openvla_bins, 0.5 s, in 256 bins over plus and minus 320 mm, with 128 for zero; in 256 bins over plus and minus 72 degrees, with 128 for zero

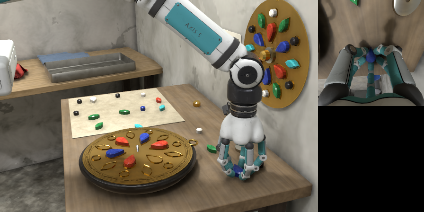R 197 154 812, 3 92 38, 71 24 -66, 30, tips 0 -24 147, 23 -7 147, 13 18 147, -14 18 147, -21 -7 147. Base. Camera 470, -3 -92 -38

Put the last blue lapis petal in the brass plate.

127 124 126 128 127 128 19 128 130 127 125 129 126 126 126 127 130 126 127 131 129 127 128 128 128
